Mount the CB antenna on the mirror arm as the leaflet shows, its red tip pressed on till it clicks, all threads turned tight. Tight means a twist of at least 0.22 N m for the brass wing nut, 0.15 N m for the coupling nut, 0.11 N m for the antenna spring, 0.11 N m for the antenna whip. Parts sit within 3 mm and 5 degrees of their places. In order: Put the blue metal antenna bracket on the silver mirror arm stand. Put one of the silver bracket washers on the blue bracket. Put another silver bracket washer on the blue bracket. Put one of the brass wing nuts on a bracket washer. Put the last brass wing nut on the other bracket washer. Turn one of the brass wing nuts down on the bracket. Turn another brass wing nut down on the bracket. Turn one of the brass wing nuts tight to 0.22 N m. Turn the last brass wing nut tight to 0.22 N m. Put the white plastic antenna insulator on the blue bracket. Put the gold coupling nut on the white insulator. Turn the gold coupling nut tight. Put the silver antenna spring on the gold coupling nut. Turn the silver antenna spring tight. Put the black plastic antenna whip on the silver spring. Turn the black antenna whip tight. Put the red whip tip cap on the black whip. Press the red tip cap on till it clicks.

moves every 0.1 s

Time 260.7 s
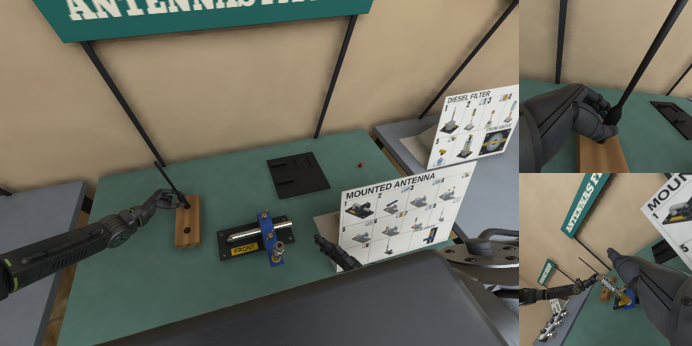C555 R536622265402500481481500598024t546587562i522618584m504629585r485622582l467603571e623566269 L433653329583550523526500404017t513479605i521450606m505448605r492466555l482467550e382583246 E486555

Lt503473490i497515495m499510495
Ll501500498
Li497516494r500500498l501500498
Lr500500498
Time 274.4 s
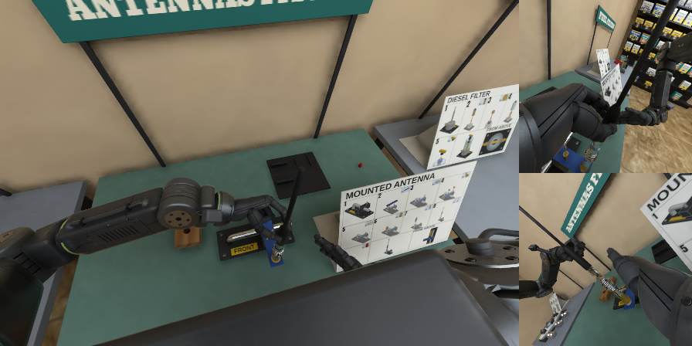C555 R536622265402500481481500598024t546587562i522618585m504629585r485622582l467603571e622566269 L512600283566552446438497421016t513476604i519447605m506447605r491466548l482466543e397590265 E486555

L499505498
L499505498
hold
hold
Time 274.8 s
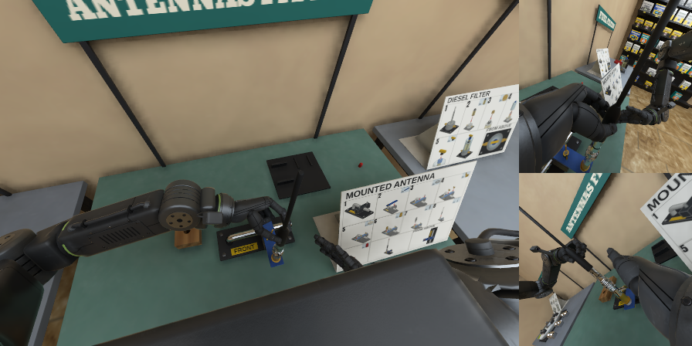C555 R536622265402500481481500598024t546587562i522618585m504629585r485622582l467603571e622566269 L512602283566552446438498421016t513476604i519447605m506447605r491466548l482466543e397591265 E486555

hold
L500501500500507500500
L501501500500515500500
L502501501500520500500
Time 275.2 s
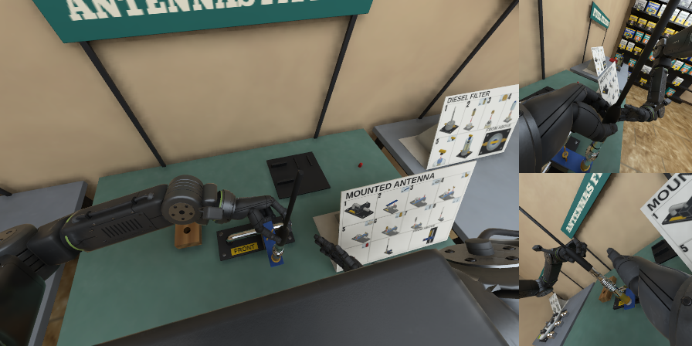C555 R536622265402500482482500598024t546587562i522618585m504629585r485622582l467603571e622567269 L512602283561552440431498427016t513476604i519448605m506447605r491466548l482466543e398590267 E486555

L502500501500523500500
L502500501500523500500
L502500500500524500500
L502500500500523500500
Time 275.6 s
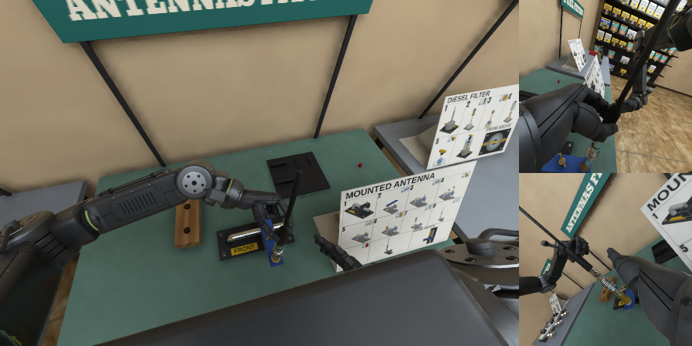C555 R536622265402500482482500598024t546587562i522618584m504629585r485622582l467603571e622567269 L512602283544552427415497447016t514476604i519448605m506448605r491466548l482466543e404589273 E486555

L502500500500522500500t500478492i499511496m499510496r500499499l500499499
L502500499500516500500
hold
L500500499501504500500
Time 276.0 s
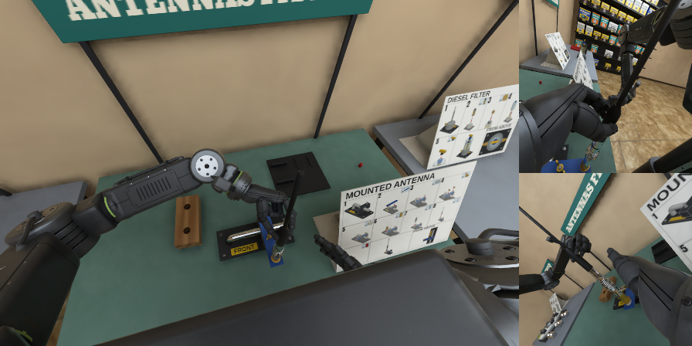C555 R536622265402500482482500598024t546587562i522618584m504629585r485622582l467603571e622566269 L512602283531552420408497462016t514476604i520448605m505448604r491465547l482465542e410590277 E486555

L499500498
hold
hold
Lt499489497i499505499m500505499
Lt501500500i500501500m500501500
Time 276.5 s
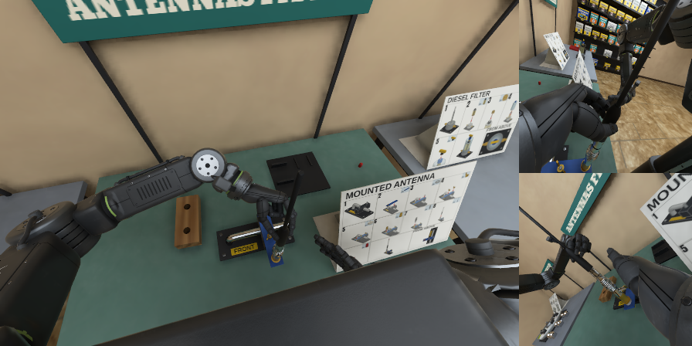C555 R536622265402500481481500598024t546587562i522619584m504629585r485622582l467603571e622566269 L512602283531552421407498463016t513477604i520448605m505448605r491465547l482465542e410590277 E486555

Lt500501500i500499500m500499500
R497498501 Lt500501500i500498500m500498500
R487493508500498500500 Lt500501500i500498500m500498500
R475486517500495500500i500500499 L498498501t500502500i500497500m500497500
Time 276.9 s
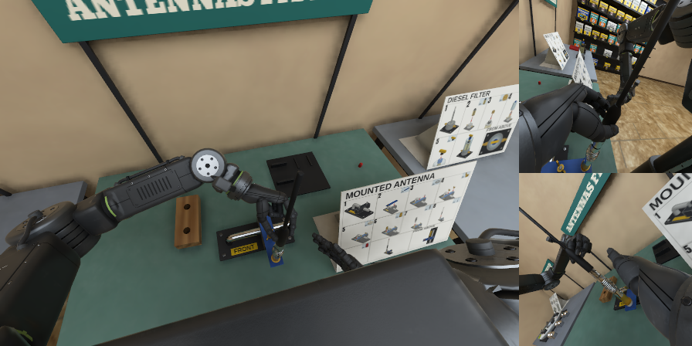C555 R534621266402500480480500598024t546587562i522619584m504629585r485622582l467603571e622566269 L512602283531552420407498463021t514479605i520445605m506445605r491465547l482465542e410590277 E486555

R464480525500492500500 L492489515t499508500i500491500m500492500r500500503l500501503e499490506
R459477529500490500500 L483479530501499500500t499509500i500490500m500490500r500501503
R456476531500489499500i501503496 L466476534506498502500t499507500r500501506l501502505
R455476531500488499500 L450480527512496505500t500503500i500496500l500500503
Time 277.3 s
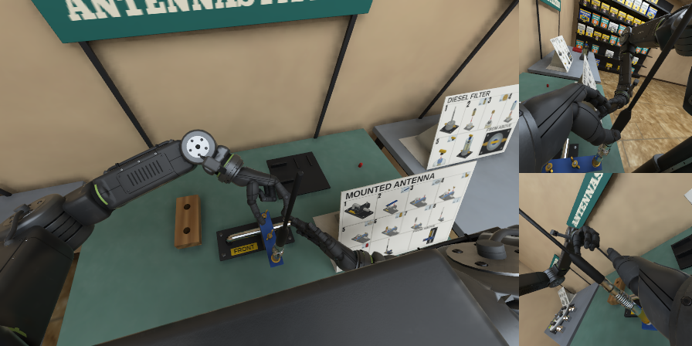C555 R521614275405500469469500595023t546587562i522617586m504629585r485622582l467603571e621565271 L506597292531555423408498461039t513487605i520436605m506436605r492466551l482466546e408586279 E486555

R453475528500489500500 L438486516517494507500m500498500
R452476522500489500500i500503496 L433491506520493509500r500500502l500500501
R455480508500492500500 L432496500521492510500r500500502l500500501e450473461
R463486495500494500500 L434498497521492511500e453473456
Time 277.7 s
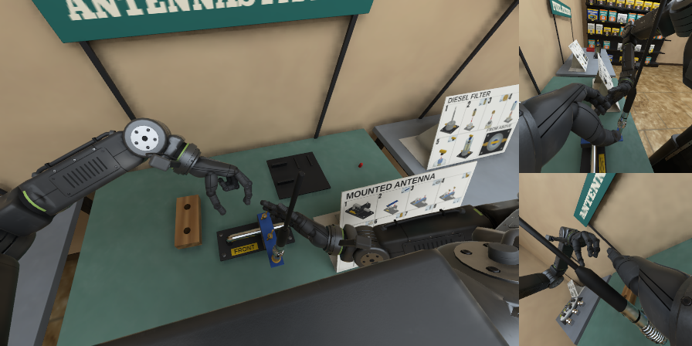C555 R507607282409500458458500591024t546587562i522618585m504629585r485622582l467603571e618569278 L485595295531573440412499453040t513488605i520435605m506434605r492466554l482466548e394577270 E486555

R476492490 L437499496520492512500l500500501e457474453
L439500495520492512500r500500501e462474450
R496499496 L440501494520492513500e467477447
L440502494520492513500e471476444
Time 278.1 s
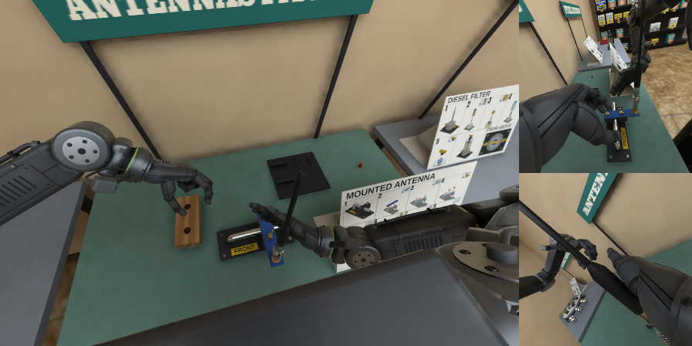C555 R502606280410500456456500590024t546587562i522618584m504629585r485622582l467603571e616573281 L465595295525589461417499444040t513488605i520435605m506434605r492466555l481466549e380569254 E486555

L439502494519492514500l501501501
L438503494519492514500
L436502493518493515500
L434503493518493515500
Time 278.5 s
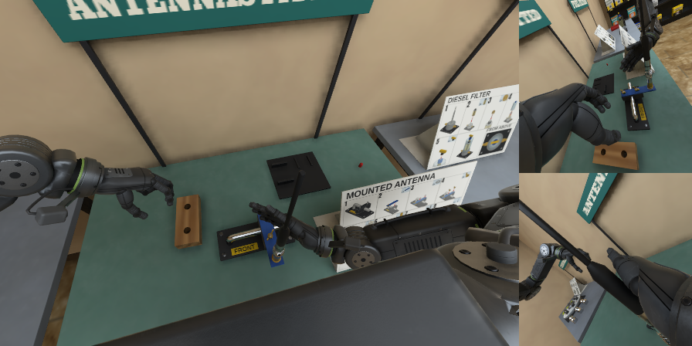C555 R502606280410500457457500590024t546587562i522618584m504629585r485622582l467603571e616573281 L444596295513598484423500437040t513488605i520435605m506434605r492466556l482467550e373561234 E486555

L434503494516493514500
L438503494514493513500
L456502496510495509500
L476501497
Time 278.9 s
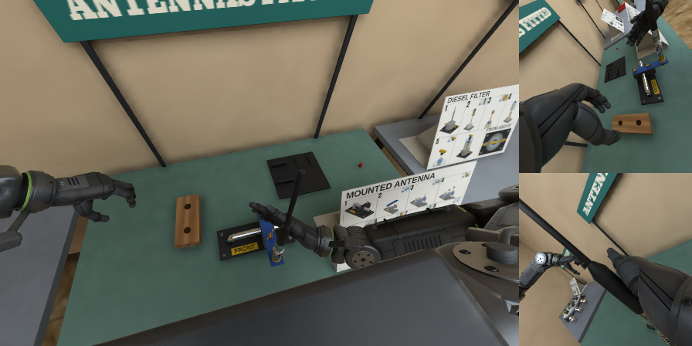C555 R502606280410500457457500590024t546587562i522618584m504629585r485622582l467603571e616573281 L425597294501600499427500431040t513488605i520435605m506434605r492466556l482467550e372553216 E486555

hold
L498500499500500501500
hold
L501499499
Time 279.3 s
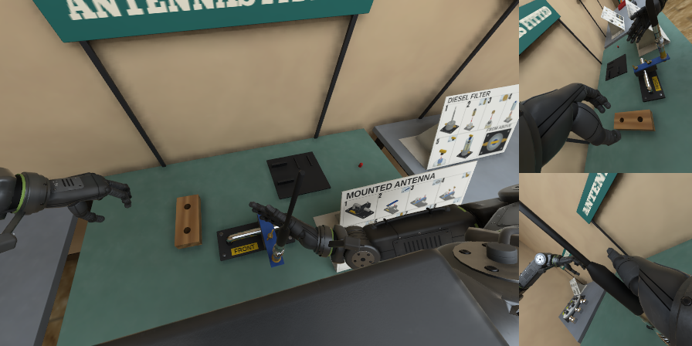C555 R502606280410500457457500590024t546587562i522619584m504629585r485622582l467603571e616573281 L423598294500600500427500431040t513488605i520435605m506434605r492466556l482467550e372552213 E486555

hold
Ri500500499
hold
R501500499
Ri500503496 L502500499
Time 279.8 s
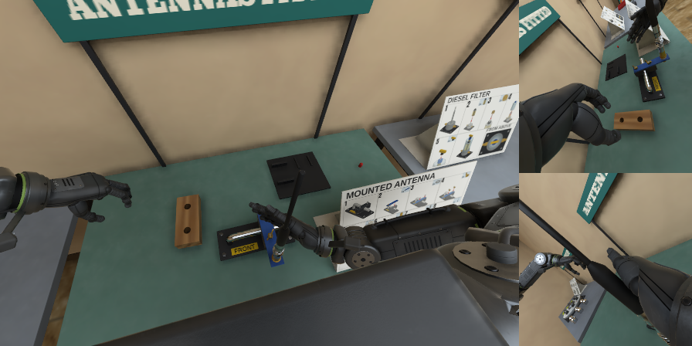C555 R502606280410500457457500590023t546587562i522617586m504629585r485622582l467603571e616573281 L424597294500600500427500431040t513488605i520435605m506434605r492466556l482467550e372552214 E486555

hold
hold
R501499498
L500499499
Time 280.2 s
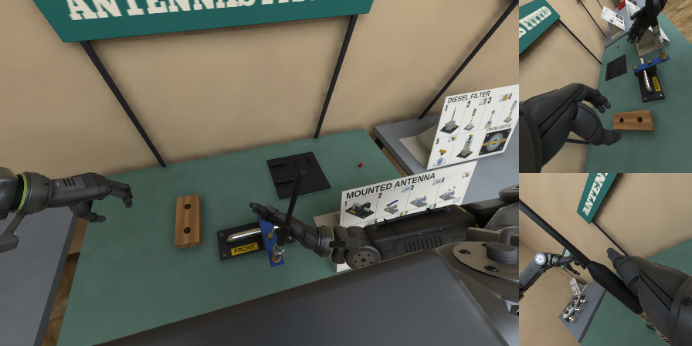C555 R502606280410500457457500590024t546587562i522618585m504629585r485622582l467603571e616573281 L424597294500600500427500431040t513488605i520435605m506434605r492466556l482467550e372552214 E486555

hold
R496500495
R488500488501500500500
R497499477
